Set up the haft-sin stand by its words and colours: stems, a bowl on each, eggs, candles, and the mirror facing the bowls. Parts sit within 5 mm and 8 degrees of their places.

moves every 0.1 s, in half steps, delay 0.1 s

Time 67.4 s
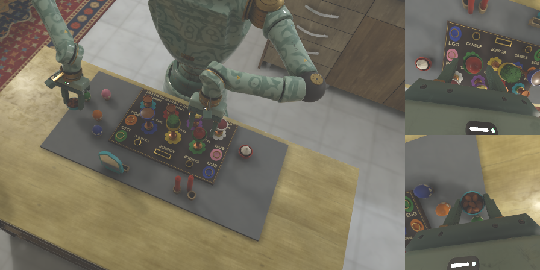C558 R409755429489596475407499538050e385674502 L523736396490596474407500537065e601688411

R608472518e520478457 L575492494
R613482521501500498500e525486448 L587510493
R614486523e531492441 L593524494501500498500
R617486523e543488430 L593530494
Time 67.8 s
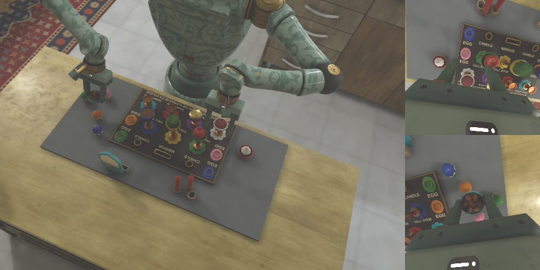C558 R433748433489596475407499538050e391669490 L540733395490596474407500537065e619686422

R617486523 L589538494
R615486522 L584546494
R611488520 L573556493
R607490520499500497500 L561566496
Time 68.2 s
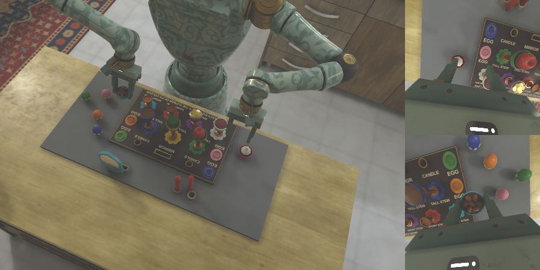C558 R455746437489596475408499538050e399667478 L556741393490596475407500537065e630686432

R580502515 L539566498
R551514511 L521560499
R522516505 L506536501
R505510503 L501516503
